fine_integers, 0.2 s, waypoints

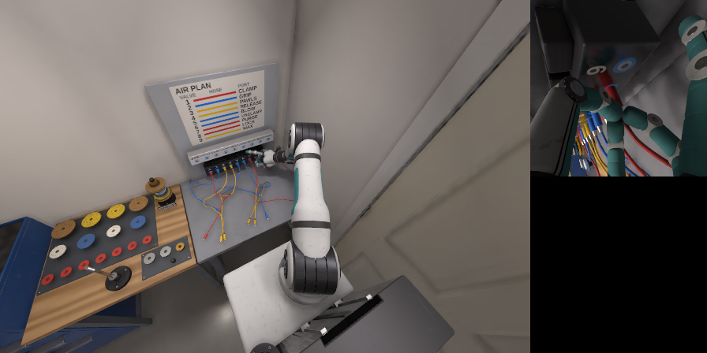R 752 -169 86, 71 48 -52, -71 45 -55, 4, tips 0 -8 130, 89 -29 145, 9 7 133, -9 7 132, -89 -29 145. Base. Camera 13 150 880, 57 -29 -77, -45 -89 0
75245,-16923,8571,-12726,16908,-568,430,0,-769,12961,8917,-2916,14465,918,687,13273,-893,690,13247,-8927,-2941,14464,0,0,0

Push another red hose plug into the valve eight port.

74577,-16954,8639,-12821,16872,-549,0,0,-854,13029,9381,-3037,14247,476,561,13017,-483,612,13056,-9389,-3041,14247,-55,12,-2
